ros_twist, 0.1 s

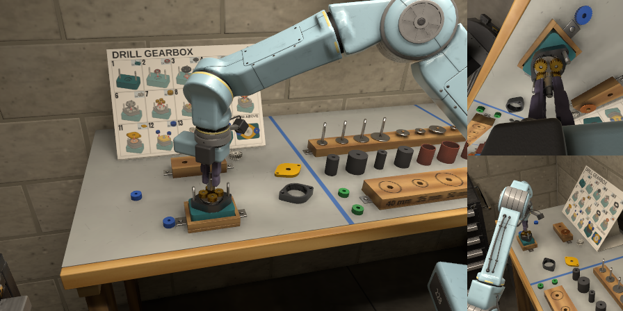R 647 -99 103, 0 0 -100, 97 -23 0, 11. Base. Camera 505 486 506, 15 -85 -50, -98 -18 1

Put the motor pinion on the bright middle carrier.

twist: {linear: {x: -0.001, y: -0.001, z: -0.020}, angular: {x: 0.00, y: 0.00, z: 0.00}}
gripper: {position: 0.000}
cmd_vel: {linear: {x: 0.000, y: 0.000}, angular: {z: 0.00}}
